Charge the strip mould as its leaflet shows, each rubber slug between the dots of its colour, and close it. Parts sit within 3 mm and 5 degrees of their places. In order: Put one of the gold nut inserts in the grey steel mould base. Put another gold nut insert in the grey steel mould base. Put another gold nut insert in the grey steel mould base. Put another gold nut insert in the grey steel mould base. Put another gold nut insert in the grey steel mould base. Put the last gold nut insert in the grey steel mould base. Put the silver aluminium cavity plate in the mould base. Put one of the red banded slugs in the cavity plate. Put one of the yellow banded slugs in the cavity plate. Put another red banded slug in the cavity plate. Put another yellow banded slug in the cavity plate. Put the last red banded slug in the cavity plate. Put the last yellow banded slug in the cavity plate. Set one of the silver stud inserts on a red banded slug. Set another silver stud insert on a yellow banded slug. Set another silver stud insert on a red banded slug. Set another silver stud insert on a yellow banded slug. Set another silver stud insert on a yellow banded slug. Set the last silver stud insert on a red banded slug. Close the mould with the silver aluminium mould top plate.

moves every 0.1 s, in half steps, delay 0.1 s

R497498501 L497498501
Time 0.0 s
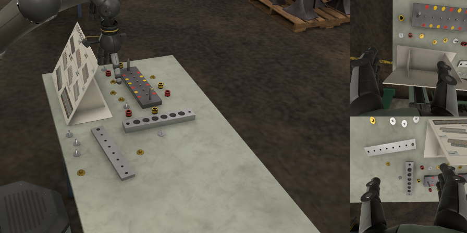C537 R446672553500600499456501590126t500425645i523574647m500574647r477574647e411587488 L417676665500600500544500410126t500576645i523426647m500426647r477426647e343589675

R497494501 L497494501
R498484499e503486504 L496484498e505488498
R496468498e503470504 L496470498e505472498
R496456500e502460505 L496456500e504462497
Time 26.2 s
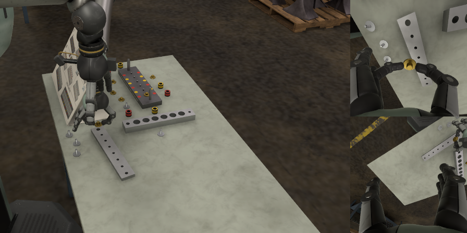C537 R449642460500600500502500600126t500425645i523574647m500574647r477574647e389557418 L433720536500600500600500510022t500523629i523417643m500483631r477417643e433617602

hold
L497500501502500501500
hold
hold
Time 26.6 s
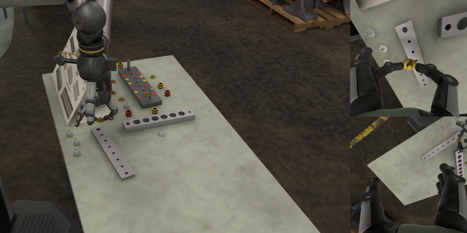C537 R449642460500600500502500600126t500425645i523574647m500574647r477574647e388557418 L434719539499600500600501509022t500523629i523417643m500483631r477417643e433615604

B505501506
B513504516
B523508528
B532511538
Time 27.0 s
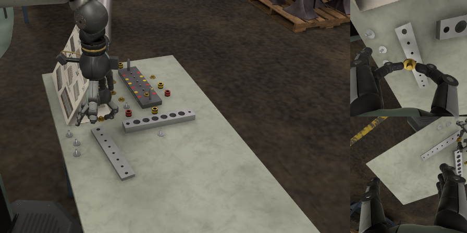C537 R452642462500600500500500600126t500425645i523574647m500574647r477574647e394557420 L435719541500600501599500511022t500523629i523417643m500483631r477417643e434615607

L507502508 B538513546
B543516553
B546517557
B548518559
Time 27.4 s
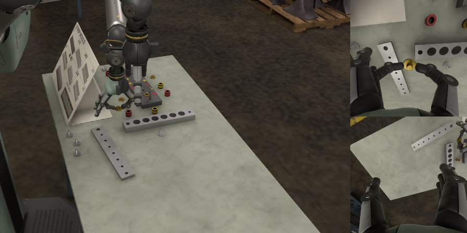C537 R478643486499600499487500599126t500425645i523574647m500574647r477574647e424557436 L450720563499600500597501525022t500523629i523417643m500483631r477417643e438615627

B547517558
B544517555
B540515551
B534512543
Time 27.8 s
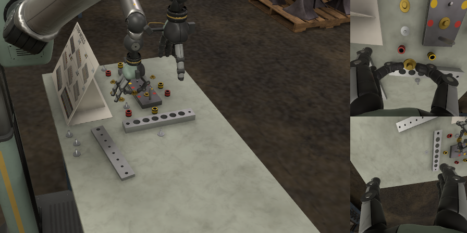C537 R500642517500600499471501596126t500425645i523574647m500574647r477574647e460557461 L462719588499600500592501540022t500523629i523417643m500483631r477417643e440615652

B526509533
B518506522
L494496494501500498500 B509503511
hold
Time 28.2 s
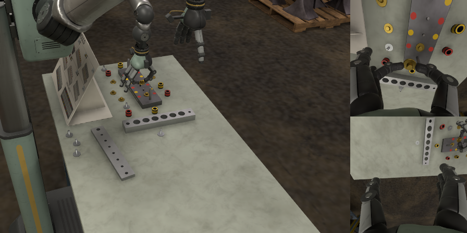C537 R516642545500600499460501591126t500425645i523574647m500574647r477574647e478557479 L468719610499600499586501551022t500523629i523417643m500483631r477417643e439615668

hold
L498498499
hold
hold
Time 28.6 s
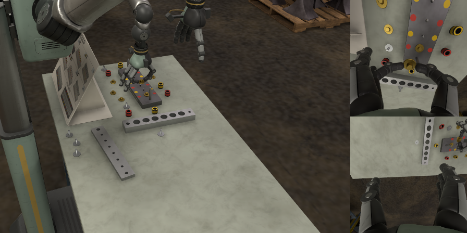C537 R515642544500600500459500591126t500425645i523574647m500574647r477574647e479557481 L467719610500600500586500551022t500523629i523417643m500483631r477417643e439615669

hold
hold
hold
hold
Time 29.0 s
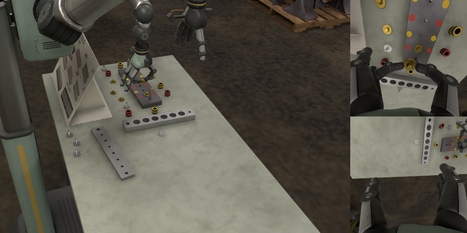C537 R516642545500600499459501591126t500425645i523574647m500574647r477574647e479557481 L468719610499600500586501551022t500523629i523417643m500483631r477417643e439615669

L499516524500502500500
L502534551500504500500
L504544565500504500500
L503544567499504497500
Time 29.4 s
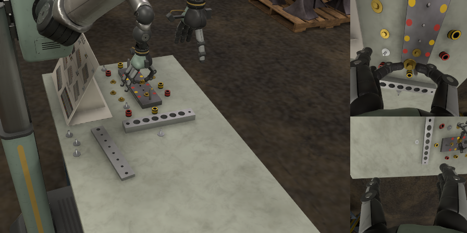C537 R516642544500600500459500591126t500425645i523574647m500574647r477574647e479557481 L468722613499600500586501550022t500523629i523417643m500483631r477417643e437617671

L499542545
L498536521500502500500
L499528506
L498518499501500498500
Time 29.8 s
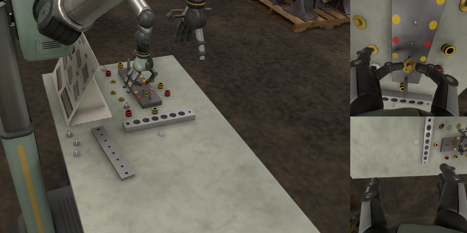C537 R516642545500600499459501591126t500425645i523574647m500574647r477574647e479557481 L469732625499600500588501548022t500523629i523417643m500483631r477417643e433621676

L498508499
L497502501
hold
hold
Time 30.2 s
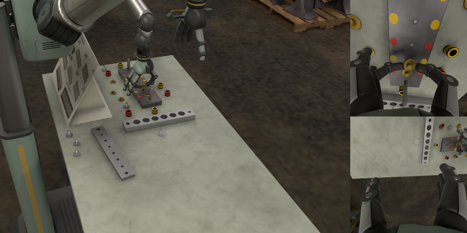C537 R516642545500600499459500591126t500425645i523574647m500574647r477574647e479557481 L469735625500600500588500548022t500523629i523417643m500483631r477417643e433623675

hold
hold
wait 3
L496504500
L496510498
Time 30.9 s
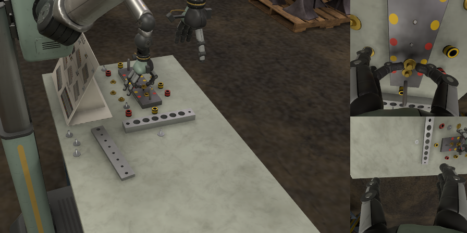C537 R516642545500600499459500591126t500425645i523574647m500574647r477574647e479557481 L469735625500600500588500548022t500523629i523417643m500483631r477417643e433623675

L496512498
L498508499
L497508501
L497508501
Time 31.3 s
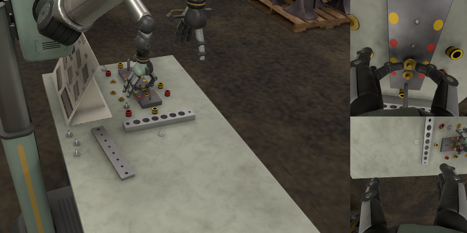C537 R516642545500600499459501591126t500425645i523574647m500574647r477574647e479557481 L469738625500600500588500548022t500523629i523417643m500483631r477417643e433624675

L497508501
L498508499
L498506499
hold
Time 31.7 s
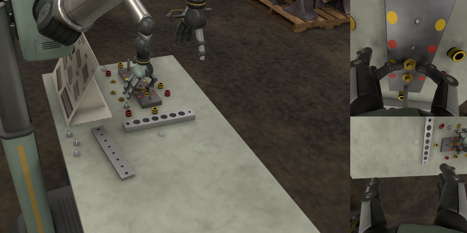C537 R516642545500600499459501591126t500425645i523574647m500574647r477574647e479557481 L469740625500600500588500548022t500523629i523417643m500483631r477417643e433626674

hold
L497500501t500498499m500503499
L497498501t500499500m500501500
Lt500501500m500499500
hold
Lt500502500m500498500
L497496501t500502500i500497499m500497500r500498499
L496480500t500505500i500489494m500493500r500489493
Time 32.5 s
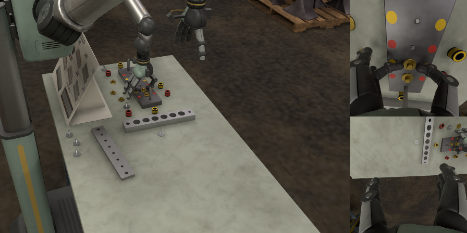C537 R516642545500600499459501591126t500425645i523574647m500574647r477574647e479557481 L469740625500600500588500548024t500524629i523417643m500482631r477417643e433626674

L495466497500496500500t500505500i500487491m500492500r500487491
L488466493500484500500t500503500i500489492r500487491e499480506
L478474491500474500500i500490492r500490493
L470484489500468500500r500493495
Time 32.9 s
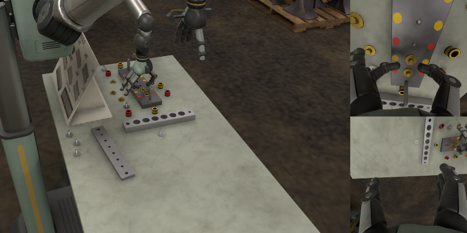C537 R516642545500600499459501591126t500425645i523574647m500574647r477574647e479557481 L468734624500600500585500553036t500528629i523405635m500475631r477405635e433623675

L469494486500466500500i500495496r500496497
L471498487500464500500
L471500487500464500500
L471500487500466500500r500499499
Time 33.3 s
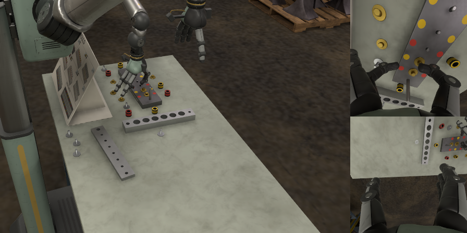C537 R516642545500600499459500591126t500425645i523574647m500574647r477574647e479557481 L462732621500600500569500573038t500528629i523398629m500473631r477398630e431624677

L467500485500466500500
L466500487500464500500
L468500488500464500500
L468500488500466500500
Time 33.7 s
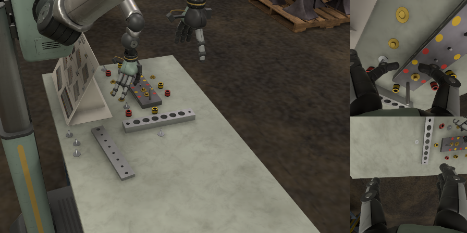C537 R516642545500600499459500591126t500425645i523574647m500574647r477574647e479557481 L455733618500600500547500588038t500528629i523397629m500473631r477399630e429627678

L467500485498466499500e497506501
L468500488500464500500e497508501
L468500488499466502500e496512500
L473502488499472502500
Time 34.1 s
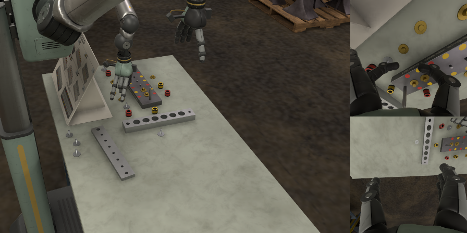C537 R516642545500600499459501591126t500425645i523574647m500574647r477574647e479557481 L449733615501600500522500598038t500528629i523397629m500473631r477399630e428630678

L481502492500480500500
L489506494500486500500
L493510496500490500500
L499512497
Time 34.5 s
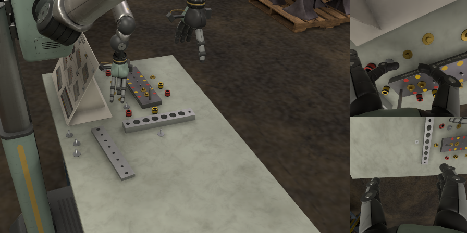C537 R516642545500600499459501591126t500425645i523574647m500574647r477574647e479557481 L445733614500600500506500600038t500528629i523397629m500473631r477399630e428632678

L503510499
hold
hold
hold
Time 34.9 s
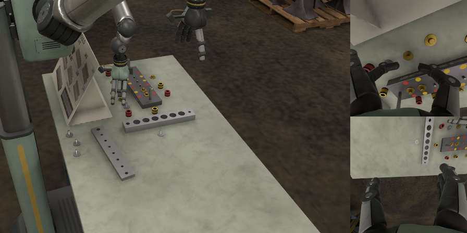C537 R516642545500600499459501591126t500425645i523574647m500574647r477574647e479557481 L445736613500600500503500600038t500528629i523397629m500473631r477399630e428634677

L498518499
L496538498
L496544498
L498536499
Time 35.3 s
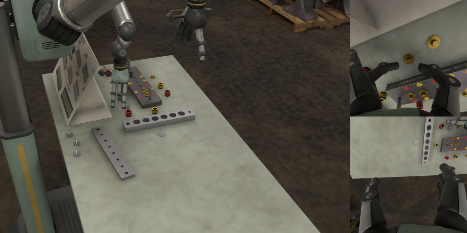C537 R516642545500600499459500591126t500425645i523574647m500574647r477574647e479557481 L445741613500600500503500600038t500528629i523397629m500473631r477399630e427636676

L497526501
L497514501
L497506501
hold
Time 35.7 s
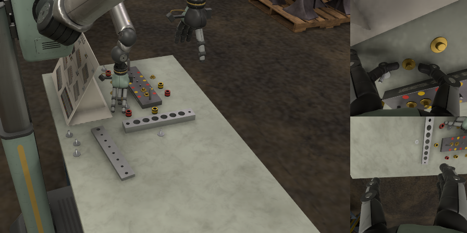C537 R516642545500600499459501591126t500425645i523574647m500574647r477574647e479557481 L445746613500600500503500600037t500528629i523397629m500474630r477399630e427640675

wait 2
Lt500497500m500503500
L497500501t500493500m500507500
Lt500490500m500510500
Lt500490500m500511500
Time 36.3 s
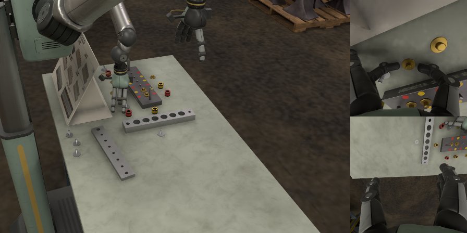C537 R516642545500600499459500591126t500425645i523574647m500574647r477574647e479557481 L445746613500600500503500600033t500526629i523397629m500476630r477399630e427640675

Lt500492500m500505500
Lt500503499m500502499r500499499
L496502498t500502498i500504504m500505497r500501501
Li500506505m500505497r500505504
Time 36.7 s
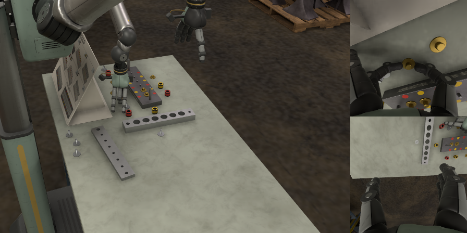C537 R516642545500600499459501591126t500425645i523574647m500574647r477574647e479557481 L445746613500600500503500600023t500521630i523397629m500481631r477399631e427640675

Lt500498499i500506505m500506499r500506505
Li500506505m500504499r500507506
Lt500496499i500506505m500504499
L496500503501500498500i500506505m500505499r500507505
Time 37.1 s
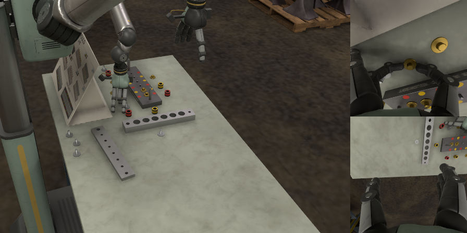C537 R516642545500600499459500591126t500425645i523574647m500574647r477574647e479557481 L445746613500600499503501600023t500524629i523401633m500483630r477401633e426640675

L498502504t500496498i500506505
Li500506504
L498502504
L496494503
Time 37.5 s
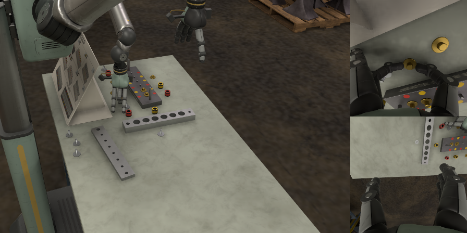C537 R516642545500600499459500591126t500425645i523574647m500574647r477574647e479557481 L445746612501600498503502600023t500523629i523404635m500483631r477406636e426640676

L496484503t500496499i500507505m500506497r500503502
L498470504504502500500
L501456507503506499500i500506504
L509448521502516501500i500503502
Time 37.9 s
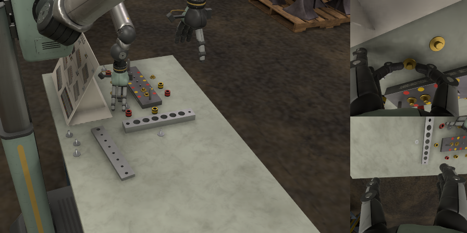C537 R516642545500600499459501591126t500425645i523574647m500574647r477574647e479557481 L445742613501600499503501600023t500523629i523410639m500483631r477413641e426638676

L515450535502528501500e497450523
L520466543500532500500e491454525
L520482547500534500500
L520490547500534500500
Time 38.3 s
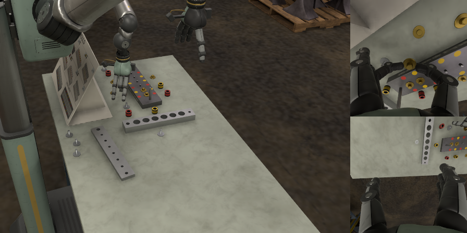C537 R516642545500600500459500591126t500425645i523574647m500574647r477574647e479557481 L449733619501600500521500598022t500523629i523413641m500483631r477413641e426629681

L520492547500536500500
L521494545500536500500
L521494545500534500500
L519494544500534500500
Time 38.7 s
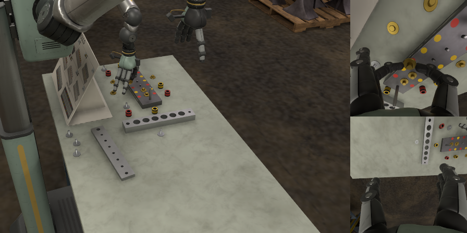C537 R516642545500600499459501591126t500425645i523574647m500574647r477574647e479557481 L454731629500600500547500588022t500523629i523413641m500483631r477413642e422624686

L519494544500534500500
L519496542501532498500
L515498535501528498500
L511508526500520500500
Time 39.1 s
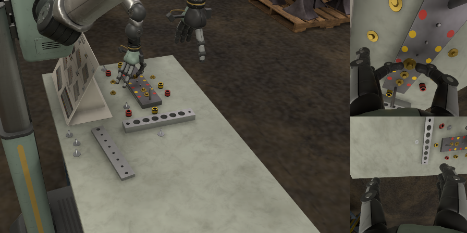C537 R516642545500600499459501591126t500425645i523574647m500574647r477574647e479557481 L458730639500600499568500574022t500523629i523413641m500483631r477413642e419621688

L505518516500512500500
L501522507
L499518502
L498510499
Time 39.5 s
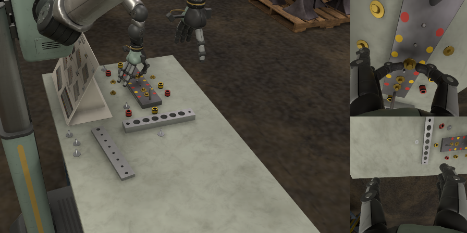C537 R516642545500600499459501591126t500425645i523574647m500574647r477574647e479557481 L460734643500600500575500566022t500523629i523413641m500483631r477413642e418622689

hold
hold
L496498498
L496498498500502500500
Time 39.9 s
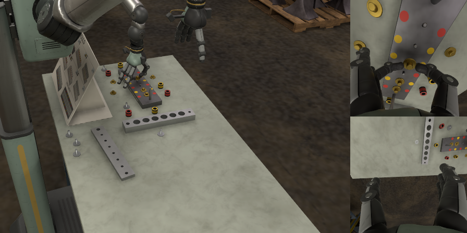C537 R516642545500600499459501591126t500425645i523574647m500574647r477574647e479557481 L460735643500600500575500566022t500523629i523413641m500483631r477413642e418622688

hold
hold
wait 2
L499504497
L500510496
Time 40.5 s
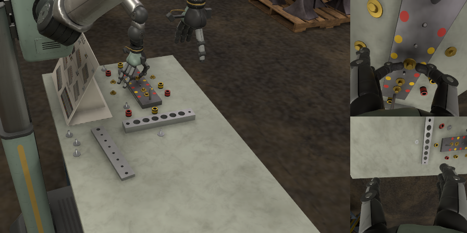C537 R516642545500600499459501591126t500425645i523574647m500574647r477574647e479557481 L460735643500600500575500566022t500523629i523413641m500483631r477413642e418622688

L499510497
L499508502
L497508501
L498510499
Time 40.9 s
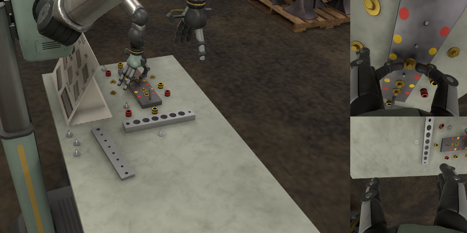C537 R516642545500600499459501591126t500425645i523574647m500574647r477574647e479557481 L461737643500600500575500566022t500523629i523413641m500483631r477413642e419624688

L498510499
L498508499e504500497
Le507498495
hold
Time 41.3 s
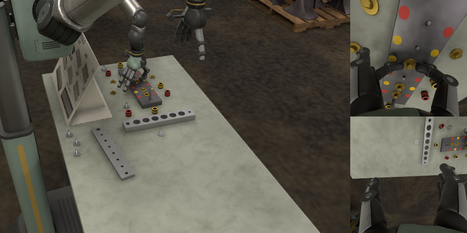C537 R516642545500600499459501591126t500425645i523574647m500574647r477574647e479557481 L460740642500600500575500566022t500523629i523413641m500483631r477413642e419625687

L497502501
hold
Lt500498499m500505498
L497500501t500499500m500502500r500499499
L497498501t500501500m500500501r500499500
Lm500499500
Lt500501500m500498500
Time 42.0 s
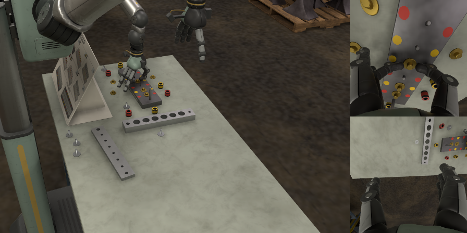C537 R516642545500600499459501591126t500425645i523574647m500574647r477574647e479557481 L460740643500600500575500566023t500523629i523413641m500483631r477415642e420624687

Lt500502500
L498496499t500503500i500495497m500495500r500495496
L496480498500498500500t500506500i500490493m500492500r500490493
L495466497500494500500t500504500r500489492
L489466492500482500500r500490492
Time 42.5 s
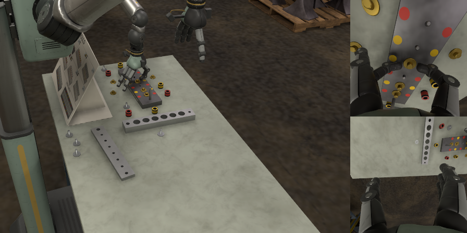C537 R516642545500600499459501591126t500425645i523574647m500574647r477574647e479557481 L460738643500600500575500566031t500526629i523408638m500478631r477409638e419624687

L480476487500470500500i500496497
L474486484500464500500i500496497
L472492485500462500500i500496497r500496496
L474496484500462500500i500496496
